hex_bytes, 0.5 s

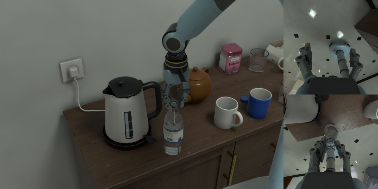R 86 645 814, 1 100 0, 97 -1 24, 27. L -440 596 229, 0 100 0, 45 0 89, 104. Camera 849, -2 59 80, 100 3 0

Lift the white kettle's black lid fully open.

7FF7F7830800800800C8A800800800800800800000
